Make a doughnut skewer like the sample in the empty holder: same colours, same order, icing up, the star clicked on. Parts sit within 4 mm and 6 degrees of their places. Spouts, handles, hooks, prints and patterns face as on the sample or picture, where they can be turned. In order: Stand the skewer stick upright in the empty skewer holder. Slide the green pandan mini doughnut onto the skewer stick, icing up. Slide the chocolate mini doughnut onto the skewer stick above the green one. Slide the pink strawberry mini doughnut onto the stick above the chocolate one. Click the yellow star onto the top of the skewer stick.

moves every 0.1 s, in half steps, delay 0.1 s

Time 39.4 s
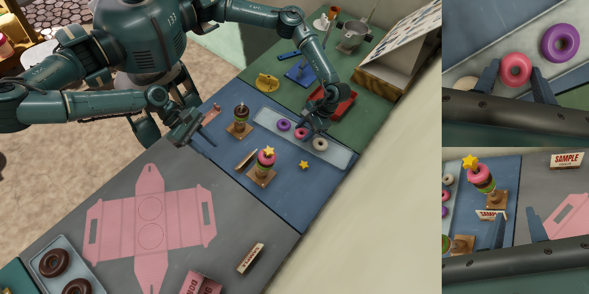C560 R494659345568564464453500411034e394594334 L575699386473596495479500598049e560630456

L477430504500498500500
L460414508500498500500
L441412513500496500500
L424418516500496500500e505458545
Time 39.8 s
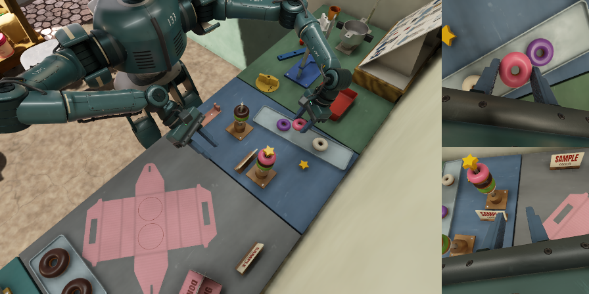C560 R494659345568564464453500411034e394594334 L567682387474596494477500597049e561622463

L412428520500496502500e502460537
L406436519502496502500
L401444522502496502500
L401448520500494502500
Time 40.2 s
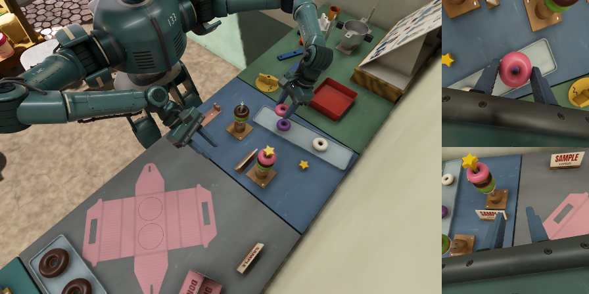C560 R494659345568564464454500411034e394594334 L547667392474596493474500597049e561615471

L403454521
L412458518502496502500
L435468514
L458480509
